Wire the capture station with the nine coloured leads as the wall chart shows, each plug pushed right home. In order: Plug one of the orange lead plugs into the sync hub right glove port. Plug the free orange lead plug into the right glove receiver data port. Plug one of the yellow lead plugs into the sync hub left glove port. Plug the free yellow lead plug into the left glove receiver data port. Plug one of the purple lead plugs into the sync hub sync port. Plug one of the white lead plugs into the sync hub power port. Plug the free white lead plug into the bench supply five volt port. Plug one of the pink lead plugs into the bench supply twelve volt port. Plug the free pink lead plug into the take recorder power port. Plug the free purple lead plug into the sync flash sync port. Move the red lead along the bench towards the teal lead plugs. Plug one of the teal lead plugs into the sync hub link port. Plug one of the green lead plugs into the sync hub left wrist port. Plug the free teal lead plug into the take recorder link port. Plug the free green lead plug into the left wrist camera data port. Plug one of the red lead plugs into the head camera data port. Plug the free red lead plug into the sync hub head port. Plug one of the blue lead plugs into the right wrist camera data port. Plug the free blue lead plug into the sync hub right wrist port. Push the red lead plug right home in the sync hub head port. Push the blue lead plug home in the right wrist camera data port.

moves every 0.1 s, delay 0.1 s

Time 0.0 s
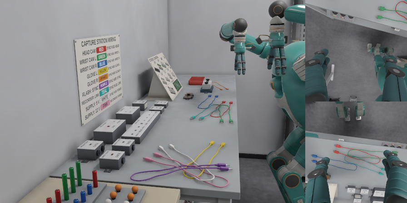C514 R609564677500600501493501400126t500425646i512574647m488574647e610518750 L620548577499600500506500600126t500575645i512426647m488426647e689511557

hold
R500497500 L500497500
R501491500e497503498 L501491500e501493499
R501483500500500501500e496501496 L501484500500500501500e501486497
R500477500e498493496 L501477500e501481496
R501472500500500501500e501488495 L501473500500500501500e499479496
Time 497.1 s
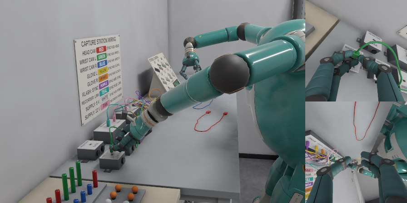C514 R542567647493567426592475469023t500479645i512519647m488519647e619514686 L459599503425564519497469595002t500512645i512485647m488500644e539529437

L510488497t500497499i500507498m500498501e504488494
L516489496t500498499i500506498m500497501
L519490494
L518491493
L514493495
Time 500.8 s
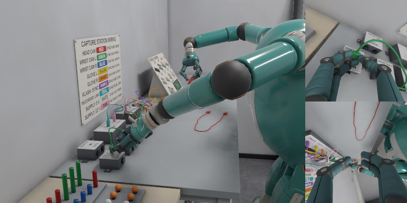C514 R542567647493567426592475469023t500479645i512519647m488519647e619514686 L459600503422560517501473596002t500512645i512485647m488500644e540533436

L499502500
L501503499e502504498
Le502504498
hold
hold
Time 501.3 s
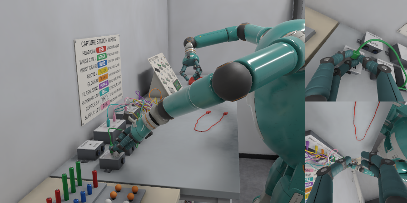C514 R542567647493567426592475469023t500479645i512519647m488519647e619514686 L459600503422560517501473596002t500512645i512485647m488500644e541534436

L501503500t500489495i500513495m500503498
Lt500488495e502505499
L501505500i500514495m500504499
L501506499m500503499e503509499
L501507499e504510498
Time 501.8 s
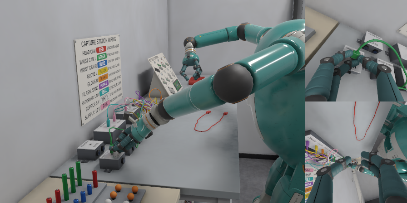C514 R542567647493567426592475469023t500479645i512519647m488519647e619514686 L459600503422560517501473596001t500511645i512485647m488502643e542536436

L500507500e503509499
Le501506500
L500506499
hold
hold
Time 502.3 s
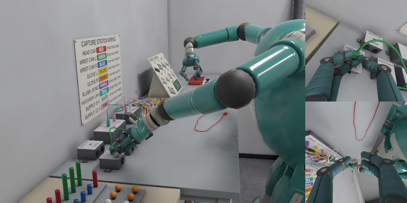C514 R542567647493567426592475469023t500479645i512519647m488519647e619514686 L460601503422560517501474596001t500511645i512486647m488502643e542538435

hold
L500503500t500492496i500510496m500502499
L500500500500500498500t500498499i500503499m500501500
L499499501499501496500t500501500i500499500m500499500
L498498501499501494500t500502500i500498500m500497500
L497497501499501492500t500503500i500497500m500496500
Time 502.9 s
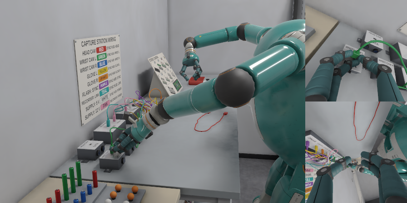C514 R542567647493567426592475469023t500479645i512519647m488519647e619514686 L459601503424563518501474597003t500513645i512484647m488502643e541536436

L496497501498501490500t500504500i500496500m500494501
L497497501498501491500t500509500i500492500m500483502
L498497501498501493500t500506501i500496500m500483503
L499498500499501496500t500504500i500500499m500486502
L500500500500500498500i500502500
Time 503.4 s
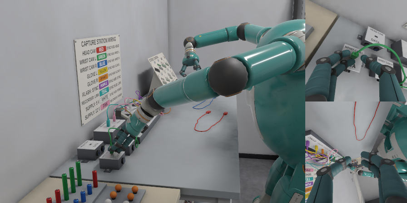C514 R542567647493567426592475469023t500479645i512519647m488519647e619514686 L458599503435574517499476597024t500521646i512478647m488484646e538530438

hold
Lm500498500
hold
L499501500
L498501500
hold
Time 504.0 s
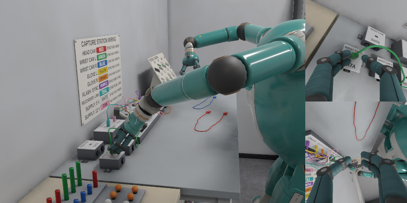C514 R542567647493567426592475469023t500479645i512519647m488519647e619514686 L458599503435574517498476597025t500522645i512479647m488480646e538530438

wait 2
Lt500496501i500505500m500504501
hold
Lt500495500i500506500m500505500
Lt500494500i500506500m500506500
Lt500494500i500506500m500501500
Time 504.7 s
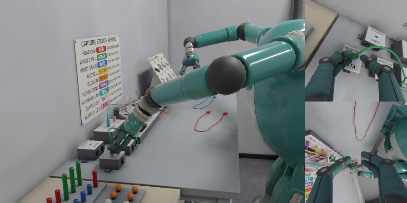C514 R542567647493567426592475469023t500479645i512519647m488519647e619514686 L458599503435574517498476597015t500516646i512485647m488483647e538530438

Lt500497500i500506500
Lt500487494i500510495m500512495
Lt500475485i500520489m500522490
Lt500466477i500528484m500530484
L499500501t500469480i500530484m500519491
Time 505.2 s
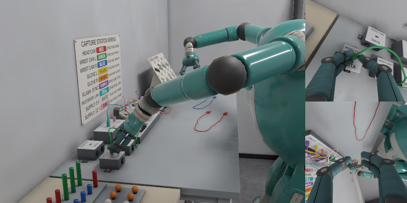C514 R542567647493567426592475469023t500479645i512519647m488519647e619514686 L458599503435574517498476597000t500510643i512484647m488500640e538530438

Lt500475485
hold
Lt500474484i500534483m500508496
Li500534482
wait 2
L501501500
L501503500
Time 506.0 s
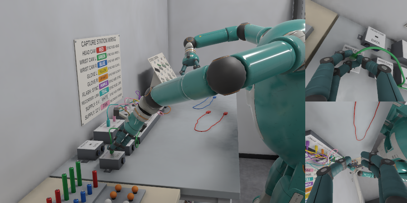C514 R542567647493567426592475469023t500479645i512519647m488519647e619514686 L458599503435574517498476597000t500509643i512484647m488504639e538531439

L500505500
L500507500
L501509500
L501512499
L501514499
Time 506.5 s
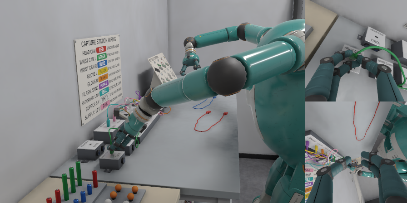C514 R542567647493567426592475469023t500479645i512519647m488519647e619514686 L457600504434573517498476597000t500509643i512485646m488504639e538532439

L502515499
L502517498t500471481i500531485
L502517498
hold
hold
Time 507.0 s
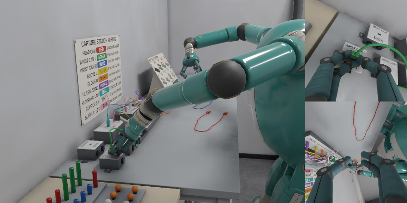C514 R542567647493567426592475469023t500479645i512519647m488519647e619514686 L458603503435574517498476597000t500508643i512484647m488504639e538533439

hold
hold
L500502500t500485493i500518494m500504498
L500500500t500501500i500501500m500501500
L500498500501499499500t500501500i500499500m500499500
L500496500503497499500t500502499i500498499m500497500
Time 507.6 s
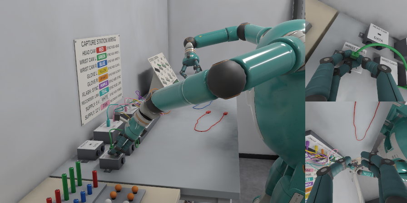C514 R542567647493567426592475469023t500479645i512519647m488519647e619514686 L458603503435574517497475597001t500511643i512482648m488504639e538533439

L500493499504495499500t500503499i500497499m500496500
L500492498504494499500t500506500i500496499m500487503
L500492498504494498500t500507502m500483506
L501493498504495498500t500506503i500499500m500484506
L500493499504495499500t500505502i500501500m500488504
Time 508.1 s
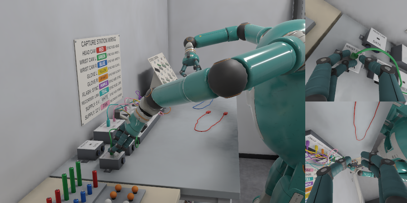C514 R542567647493567426592475469023t500479645i512519647m488519647e619514686 L458599503435574516488469594016t500517644i512478647m488490643e539532438

L500495499503496499500i500502500
Lm500496501
Lt500501500
Lm500498501
hold
Lt500496500i500505500m500504500
Lt500495500m500505500
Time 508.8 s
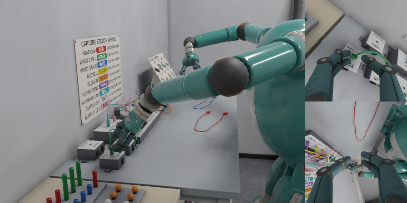C514 R542567647493567426592475469023t500479645i512519647m488519647e619514686 L458597502435574516483465592024t500521645i512480647m488480647e539531437

L500501500t500495500i500506500m500505500
Lt500495500i500506500m500505500
Lt500495500i500506500m500505500
Lt500495500i500506500m500505500
Lt500495500i500506500m500505500
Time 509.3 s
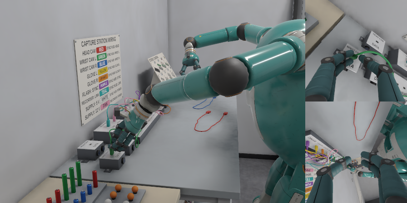C514 R542567647493567426592475469023t500479645i512519647m488519647e619514686 L458597502435574516483466592008t500513645i512488647m488488647e539531437

Lt500495500i500506500m500505500
Lt500495500i500505500m500506500
Lt500500499i500501499m500506500
Lt500500499m500506499
Lm500507499
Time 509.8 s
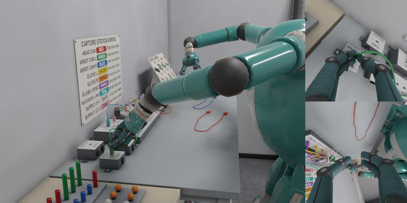C514 R542567647493567426592475469023t500479645i512519647m488519647e619514686 L458597502435574516483466592000t500510645i512493647m488494648e539531437

Lt500494499i500505499m500504498
Lt500490497i500508498m500505497
Lt500488495i500510496m500507496
Lt500491496i500509497m500505498
Lt500495498i500506498m500502499
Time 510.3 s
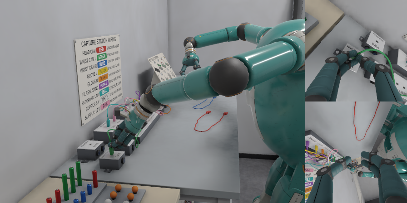C514 R542567647493567426592475469023t500479645i512519647m488519647e619514686 L458597502435574516483466592000t500506645i512494647m488498646e539531437

Lt500497499m500501500
hold
Lt500496498
Lm500502499
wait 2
L499501500
L499502500
Lt500495498
Lt500494497i500507497m500503498
Lt500493497i500508497m500504498
Lt500492497m500505498
L500502501t500490496i500510496m500505498
L500503501499499501500m500506497
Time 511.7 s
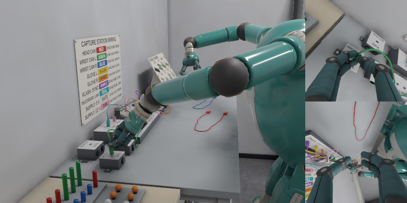C514 R542567647493567426592475469023t500479645i512519647m488519647e619514686 L458597502435574516483465592000t500506645i512495647m488499646e539532437

L499504502497500502500
L499506501
L499508500
L498510500
L498511500e497502503
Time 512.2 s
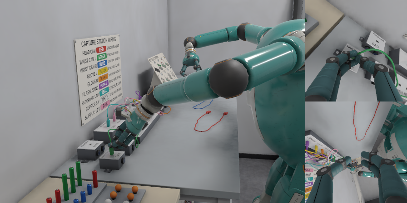C514 R542567647493567426592475469023t500479645i512519647m488519647e619514686 L458598503433573514484467593000t500506645i512495647m488499645e539533438

hold
hold
hold
hold
L499505500t500491496m500505498
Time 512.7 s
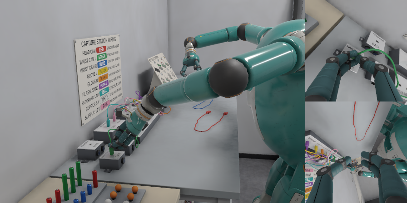C514 R542567647493567426592475469023t500479645i512519647m488519647e619514686 L458598503433572514485467593000t500506645i512495647m488499645e539532438

L500500500t500497497i500503497m500499499
L500499501t500507500i500493499m500489501
L500499501t500514501i500486500m500482501
L501497500t500515502i500485501
L504495499i500490501
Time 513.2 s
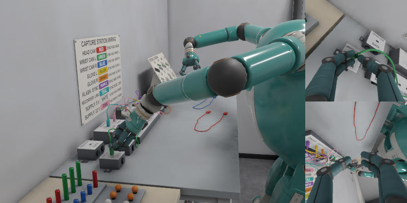C514 R542567647493567426592475469023t500479645i512519647m488519647e619514686 L458597503434573514484468593016t500517645i512484646m488485646e538531438

L508492498t500504500
L512488497i500499500
L517481496500499499500
L522477498500499498500
L526479506501498495500
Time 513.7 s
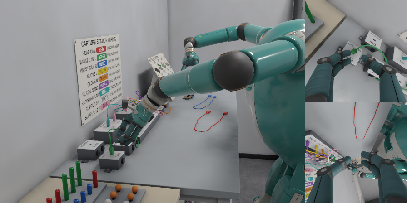C514 R542567647493567426592475469023t500479645i512519647m488519647e619514686 L466588502434574514483468593024t500521645i512480647m488481646e542525433

L530483515503496491500
L533488525504494486500
L535493534505492483500e484498519
L537497538506491481500e481501524
L538499539506491481500e481504526
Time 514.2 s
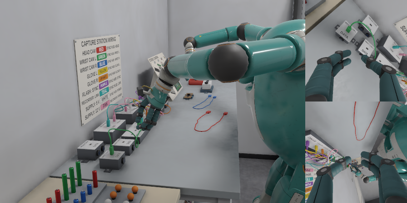C514 R542567647493567426592475469023t500479645i512519647m488519647e619514686 L485583518453587515463465586024t500521645i512480647m488480646e536523440

L538502539507491480500
L537501539507490479500
L537502539507490479500
L537504540507490479500
L538504540508490478500
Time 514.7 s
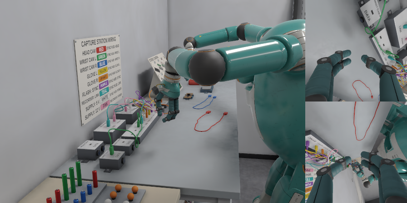C514 R542567647493567426592475469023t500479645i512519647m488519647e619514686 L505584541485596523435473571024t500521645i512480647m488480646e527529455

L538505539508490478500
L538505538508490479500e494516524
L538505539508490479500
L538504539508490479500
L537505539507490478500
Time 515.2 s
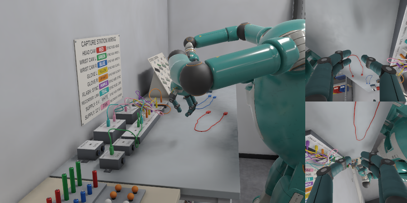C514 R542567647493567426592475469023t500479645i512519647m488519647e619514686 L529587567520589542414495551024t500521645i512480647m488480646e524539468

L537505538507490478500
L536505536508490479500
L530504530508490481500
L522503522507491483500
L512502513505494487500
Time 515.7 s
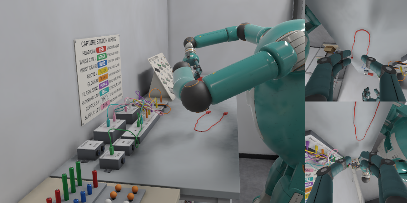C514 R542567647493567426592475469023t500479645i512519647m488519647e619514686 L544589584540570559409521536024t500521645i512480647m488480646e526554477

L505501506503497492500
L501500502502498496500
hold
L500500499
hold
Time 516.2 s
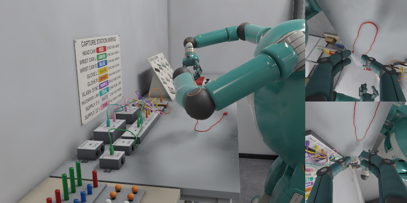C514 R542567647493567426592475469023t500479645i512519647m488519647e619514686 L545589585542567562410525535024t500521645i512480647m488480646e528557476

hold
B500498500
B500494500
B500489500
B500485500
B500482500
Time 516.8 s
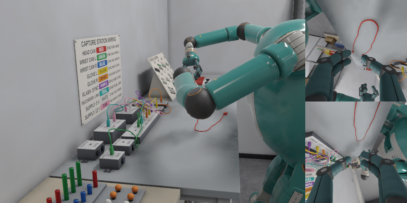C514 R543567652493567426592475469023t500479645i512519647m488519647e620514690 L546589590542567562410525535024t500521645i512480647m488480646e529557480

B500478500
B500474499
B500471499
B501469500
B501467500
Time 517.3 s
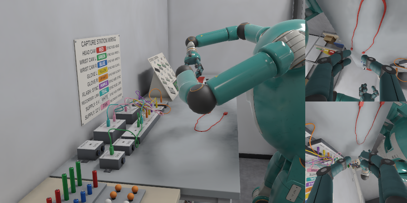C514 R547567665493567426592475469023t500479645i512519647m488519647e624514704 L550589604542567561410525535024t500521645i512480647m488480646e532557495

B500465500
B500464500
B500463499
B500463499
B500463500
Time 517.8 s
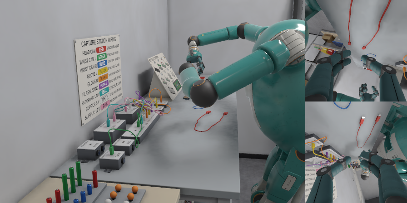C514 R552567685493567426592475469023t500479645i512519647m488519647e629514724 L555589623542567561410525535024t500521645i512480647m488480646e537557514

B501464500
B501466500
B500467500
B500469499
B500472499
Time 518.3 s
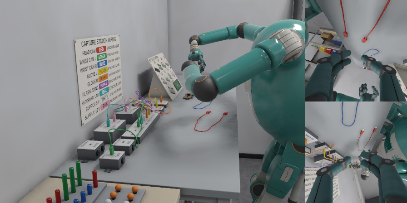C514 R556567704493567426592475469023t500479645i512519647m488519647e634514742 L559589642542567561410525535024t500521645i512480647m488480646e542557533

B500476500
B500479500
B500482500
B500486500
B500490500
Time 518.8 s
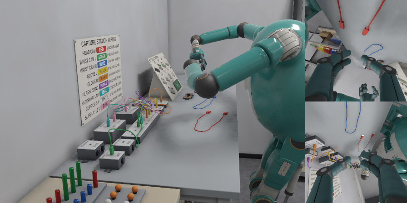C514 R559567715493567426592475469023t500479645i512519647m488519647e637514753 L562589653542567561410525535024t500521645i512480647m488480646e544557544

B500494500
hold
hold
L500507499
L499516500
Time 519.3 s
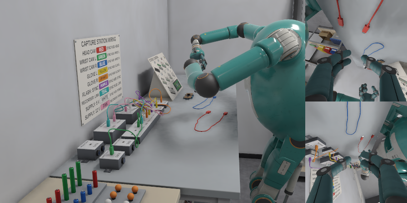C514 R560567716493567426592475469023t500479645i512519647m488519647e637514754 L562590654542567561410525535024t500521645i512480647m488480646e545558545

L499526500
L499532499500499500500
L498528499
L499520500
L499510500
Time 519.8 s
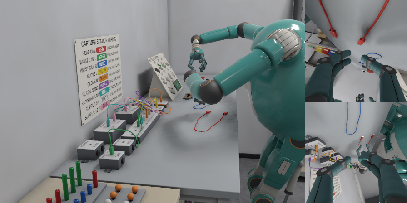C514 R560567716493567426592475469023t500479645i512519647m488519647e637514754 L562604653542567562410525534024t500521645i512480647m488480646e549565545

L500503500
hold
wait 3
L500499501
hold
hold
